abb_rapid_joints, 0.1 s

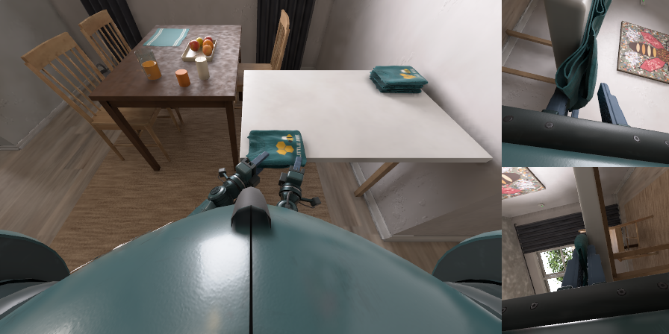R joints -4 11 -36 96 -83 -56 1, 483 -171 787, 94 -33 -4, -5 -1 -100, 8. L joints 6 12 -41 90 138 -2 -34, 483 -49 800, 74 -67 -3, 4 0 100, 39. Torso joints 368. Base. Head 0 54. Camera 102 0 1286, 58 0 -81, 0 -100 0
T_ROB_R: MoveAbsJ [-3.7,11.1,-36.1,95.7,-82.8,-56.0,1.4], vmax, fine, tool0;
T_ROB_R: g_MoveTo 8.0;
T_ROB_L: MoveAbsJ [6.2,11.9,-41.2,90.1,138.4,-2.3,-34.0], vmax, fine, tool0;
T_ROB_L: g_MoveTo 39.3;
Set_torso [367.9];
Set_base [0.0,0.0,0.0];
Set_head [0.0,54.3];

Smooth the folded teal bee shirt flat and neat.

T_ROB_R: g_MoveTo 5.9;
T_ROB_L: MoveAbsJ [6.1,11.7,-41.0,89.9,138.3,-2.6,-34.1], vmax, fine, tool0;
T_ROB_L: g_MoveTo 33.3;
Set_base [-0.1,0.0,0.0];
